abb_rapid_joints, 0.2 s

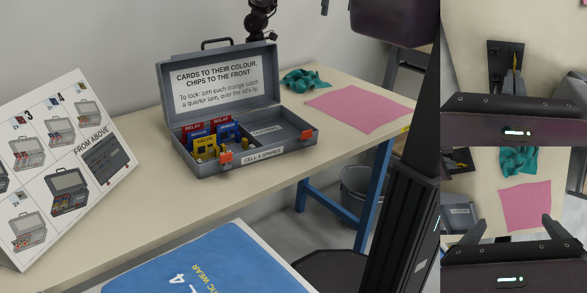R joints 120 41 -111 119 -79 19 165, 417 -154 328, 0 0 -100, 0 -100 0, 110. L joints 87 5 -128 60 -55 16 64, 555 70 78, -2 0 -100, -100 -5 2, 2. Torso joints 883. Base. Camera -532 871 638, 73 -44 -53, -52 -86 0
T_ROB_R: MoveAbsJ [119.8,41.1,-111.0,118.6,-78.8,18.9,165.3], vmax, fine, tool0;
T_ROB_R: g_MoveTo 110.0;
T_ROB_L: MoveAbsJ [86.9,4.8,-127.8,59.9,-54.7,16.1,63.9], vmax, fine, tool0;
T_ROB_L: g_MoveTo 1.8;
Set_torso [883.2];
Set_base [0.0,0.0,0.0];

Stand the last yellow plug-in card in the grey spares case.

T_ROB_L: MoveAbsJ [86.8,4.8,-127.9,59.8,-54.7,16.0,63.8], vmax, fine, tool0;
T_ROB_L: g_MoveTo 0.0;
Set_base [0.1,0.0,0.0];
